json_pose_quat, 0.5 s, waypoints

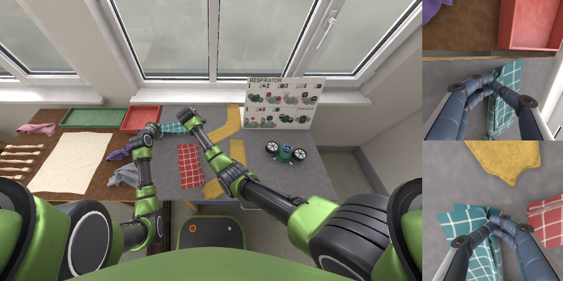R 633 111 781, 0 1 -100, -100 1 0, 0, tips 0 -1 145, 12 3 147, -12 6 147. L 618 303 791, 46 -2 -89, 89 -3 46, 0, tips 0 4 144, 12 -8 146, -12 -5 146. Base. Head 0 57. Camera 103 2 1518, 54 0 -84, 0 -100 0
{"right": {"position": [0.633, 0.111, 0.781], "rotation": [0.003, -0.702, 0.712, 0.002], "gripper": 0.000, "thumb": [0.000, -0.001, 0.145], "index": [0.012, 0.003, 0.147], "middle": [-0.012, 0.006, 0.147]}, "left": {"position": [0.618, 0.303, 0.791], "rotation": [0.174, 0.700, 0.673, 0.164], "gripper": 0.000, "thumb": [0.000, 0.004, 0.144], "index": [0.012, -0.008, 0.146], "middle": [-0.012, -0.005, 0.146]}, "base": [0.000, 0.000, 0.000], "head": [0.002, 0.999]}

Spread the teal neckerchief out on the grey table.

{"right": {"position": [0.637, 0.110, 0.799], "rotation": [0.026, -0.704, 0.709, -0.028], "thumb": [0.000, 0.020, 0.133], "index": [0.012, -0.013, 0.138], "middle": [-0.012, -0.013, 0.138]}, "left": {"position": [0.628, 0.302, 0.807], "rotation": [0.136, 0.703, 0.686, 0.133], "thumb": [0.000, -0.016, 0.133], "index": [0.012, 0.009, 0.138], "middle": [-0.012, 0.011, 0.138]}}
